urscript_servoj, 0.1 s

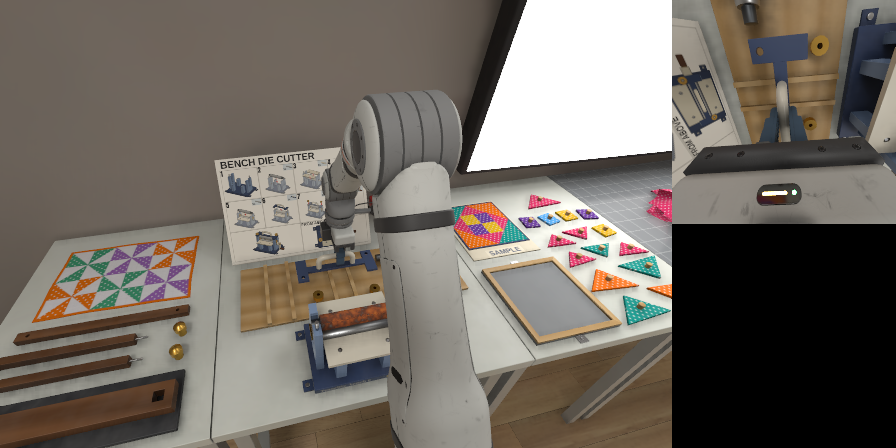R joints 0 31 103 0 46 -91, 594 -3 896, 0 0 -100, -100 -1 0, 13. Torso joints 458. Base. Camera 8 132 1500, 76 -16 -63, -21 -98 0
servoj([0.0059, 0.5489, 1.7925, 0.0016, 0.7982, -1.5905])
rq_move(225)
set_torso([0.458])
set_base([0.000, 0.000, 0.0000])

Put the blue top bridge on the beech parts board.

servoj([0.0056, 0.6145, 1.7833, 0.0029, 0.7353, -1.5919])
rq_move(255)
